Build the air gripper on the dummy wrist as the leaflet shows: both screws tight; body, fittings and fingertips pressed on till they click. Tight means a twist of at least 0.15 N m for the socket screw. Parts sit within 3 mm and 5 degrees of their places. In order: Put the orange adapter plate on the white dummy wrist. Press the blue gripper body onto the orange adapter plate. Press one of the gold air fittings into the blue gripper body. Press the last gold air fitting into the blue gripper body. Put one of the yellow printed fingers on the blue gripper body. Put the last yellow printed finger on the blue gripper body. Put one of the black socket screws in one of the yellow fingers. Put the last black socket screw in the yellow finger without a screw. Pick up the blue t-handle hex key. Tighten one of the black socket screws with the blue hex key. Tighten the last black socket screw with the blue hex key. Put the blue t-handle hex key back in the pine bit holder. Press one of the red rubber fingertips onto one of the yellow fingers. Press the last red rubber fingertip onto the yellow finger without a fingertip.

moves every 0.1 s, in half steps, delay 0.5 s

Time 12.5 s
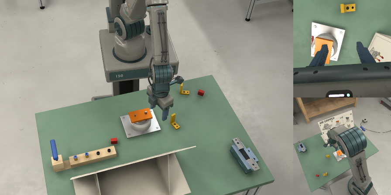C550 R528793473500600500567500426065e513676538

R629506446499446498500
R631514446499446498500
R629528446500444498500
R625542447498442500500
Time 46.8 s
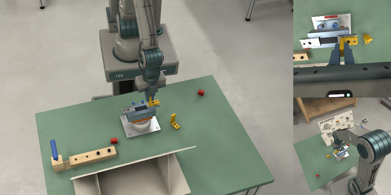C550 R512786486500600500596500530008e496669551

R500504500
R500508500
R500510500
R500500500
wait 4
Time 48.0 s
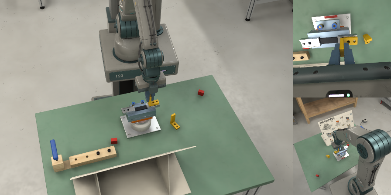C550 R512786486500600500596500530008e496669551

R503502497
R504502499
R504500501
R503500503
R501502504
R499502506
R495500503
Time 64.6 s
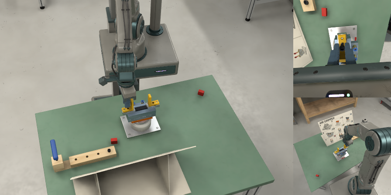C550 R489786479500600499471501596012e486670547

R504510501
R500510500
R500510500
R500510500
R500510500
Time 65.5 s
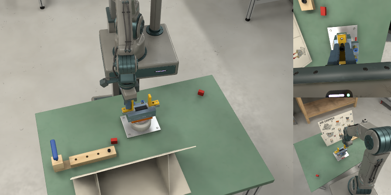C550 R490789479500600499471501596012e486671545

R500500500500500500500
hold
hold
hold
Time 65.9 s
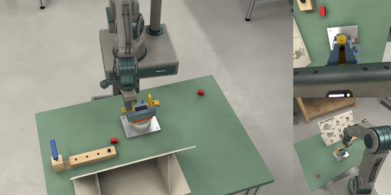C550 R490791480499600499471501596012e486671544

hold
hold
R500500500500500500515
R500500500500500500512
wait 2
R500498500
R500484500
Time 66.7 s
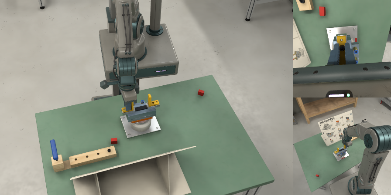C550 R490791480499600499471501596013e485671544

R500466498500502500500
R495464488500516500500
R487474476500534500500
R479486462500554500500
R475490452500566500500
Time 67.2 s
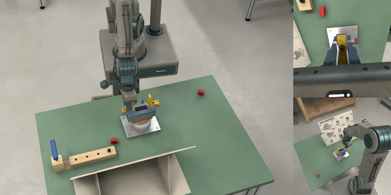C550 R490789479499600499471501596024e486671545

R470498447500572498500
R469510443500574498500
R467528442500576500500
R468546440500576500504
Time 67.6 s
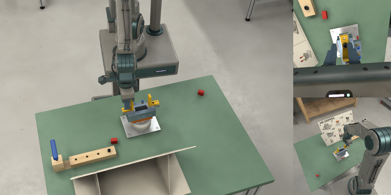C550 R488784475499600499491501600024e486671545

R468562438500574500500
R466572440500574500500
R469576445498574500500
R471578450498572500500
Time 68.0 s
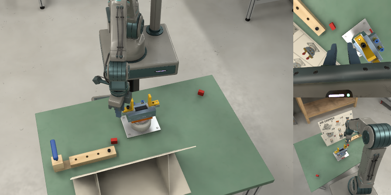C550 R481786464500600500541501591024e484675536

R479566460500558502500
R485550471500542502500
R492528483498524500500
R495510495498510500500
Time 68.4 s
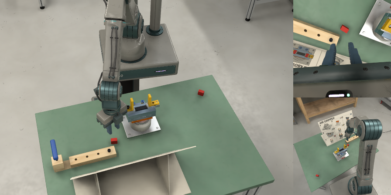C550 R475800453500600500581500559028e484684520

hold
hold
R500500500
R498510500
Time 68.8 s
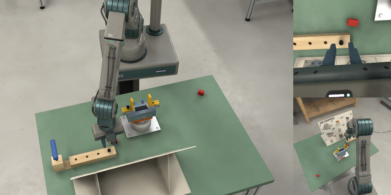C550 R471811446500600499596501529028e484692510

R500530498
R500542498
R500538498
R500522500
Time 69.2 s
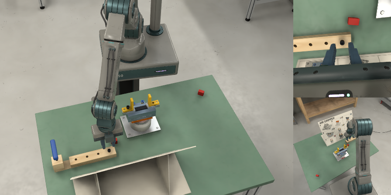C550 R471810446499600499596501529028e484692510

hold
hold
hold
R500500500500500500472
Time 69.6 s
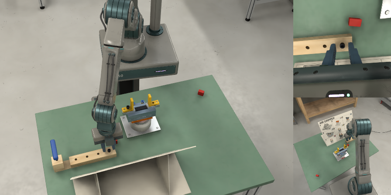C550 R471817446499600499596501530028e484695507

hold
hold
hold
hold
hold
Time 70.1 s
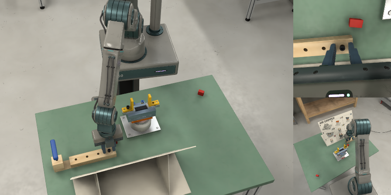C550 R471818446499600499596501530027e484696507

R500486500
R500452500
R506418508500506500500
R520398519500522500500
R533392531500536500500
R542386537500542500500
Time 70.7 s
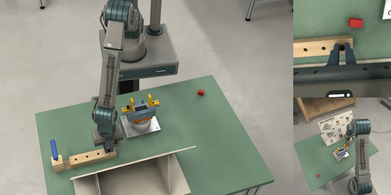C550 R471818446499600499596501530012e484695507

R545384542502546500500
R550388548502550500500
R559396554502552499500
R569410563502554499500
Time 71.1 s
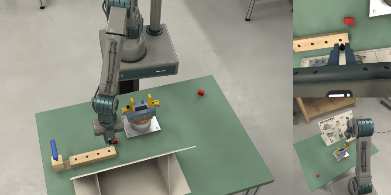C550 R475799449499600499599501517012e488685518

R578426573502556500500
R587444580502558500500
R592456585500558500500
R594466587500560498500
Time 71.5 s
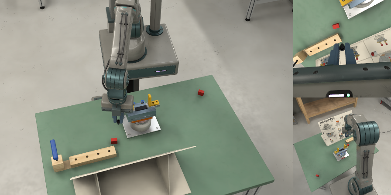C550 R485777458499600499599501483012e494674536

R591486583500562498500
R579524571502568500500
R557566551502568500500
R527600523500558498500
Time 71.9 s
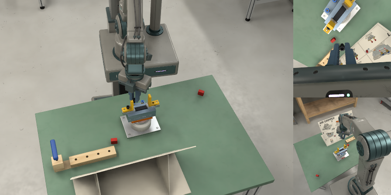C550 R504763476499600499582500442012e496668554

R503606503500544498500
R493588494500532500500
R493558494498520500500
R496526499
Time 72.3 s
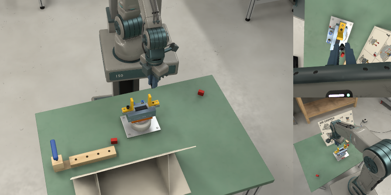C550 R518770489499600499548500412012e496667563

hold
R500500500500500500500
hold
hold
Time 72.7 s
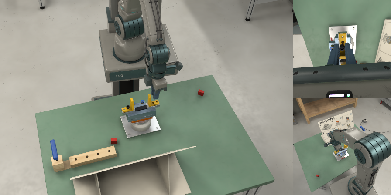C550 R518785488499600500530500405012e500669553

hold
hold
R499500498
R497504497
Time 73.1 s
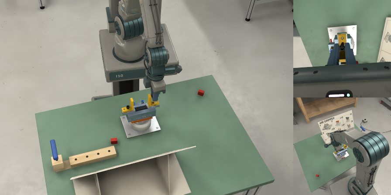C550 R517786488500600499529499404012e501669552

R495508495
R497510497
R499510498
R498510500
R498510500
R500510500
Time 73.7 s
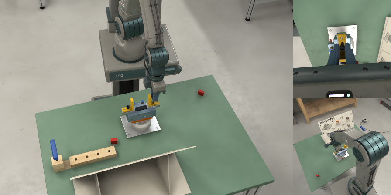C550 R517787488500600499530499404012e501669552

R500510500
R500510500
R500508500
R500506498
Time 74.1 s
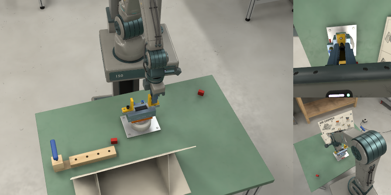C550 R517789487500600499530499404012e501670550

R500500498
hold
hold
hold
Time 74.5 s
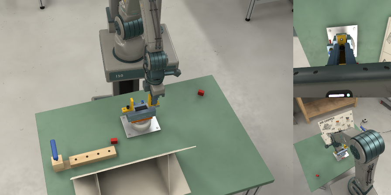C550 R517791487500600499530500404012e502670549

hold
hold
R500500498500500500514
R499500498500500500512
hold
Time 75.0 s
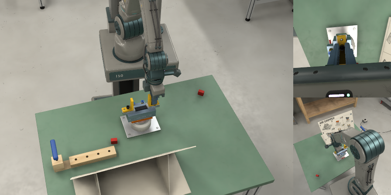C550 R517791487499600500530500404012e502670549

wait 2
R500500500
R502490500
R500470500
R500446500
R500426500
R497406497500498500500
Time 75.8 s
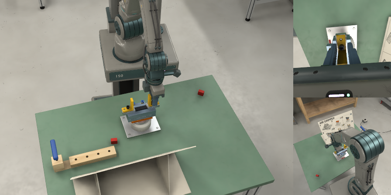C550 R517791487500600499530500404024e502670549

R487384493500494500500
R464384479500484500500
R434406459500470500500
R405442441502456500521
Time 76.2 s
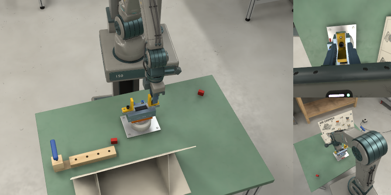C550 R517784487500600499530499404024e499668555

R388472431502448500500
R380492427500444500500
R381500425500444500500
R381502425500444500500
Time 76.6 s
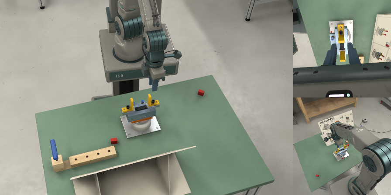C550 R512762485500600499536499407024e494666564

R380502427500444502500
R378502426498444501500
R380502427498444501500
R380510427498444500500
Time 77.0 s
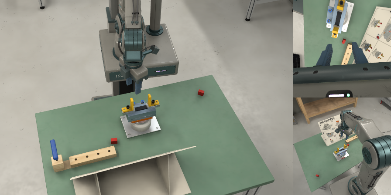C550 R487756469500600499570500429045e494668553

R384524428500444500500
R388544431498446501500
R395562434498446501500
R404576441498450501500
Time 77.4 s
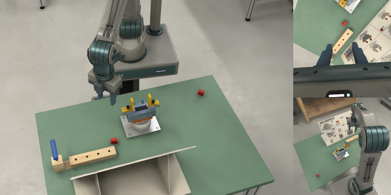C550 R466756456499600500590500456045e489674536

R411586445498452501500
R425580452498460501500
R443564463498468501500
R467538477498480501500
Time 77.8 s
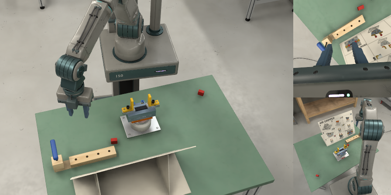C550 R440764441499600500600501497045e477685519

R486518490
hold
hold
R500500500500500500500
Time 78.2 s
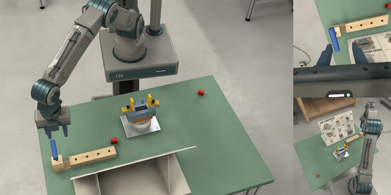C550 R424779431499600499597501526045e465699508

hold
R500504500
R502526500503500503500
R502550500505500505500
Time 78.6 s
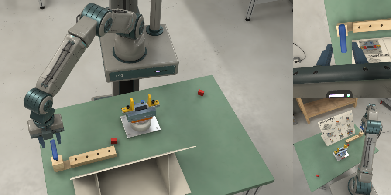C550 R423782430499600499596501530045e464701506

R502566500
R500562500
R502546500
R500528500
R500512500
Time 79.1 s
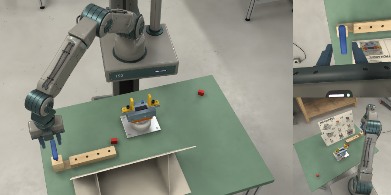C550 R423786430497600501595502530045e464703505

hold
hold
R502500500500500500460
R500500500500500500460
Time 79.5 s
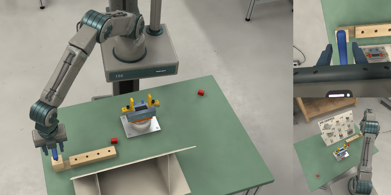C550 R423796430497600501595503530045e464706503

R500500500500500500472
hold
hold
hold
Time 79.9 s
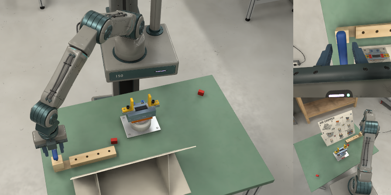C550 R423797430497600501595503530017e464706502

R502474500
R502450499
R502424499
R502420499
R502426499
R507440504500502500500
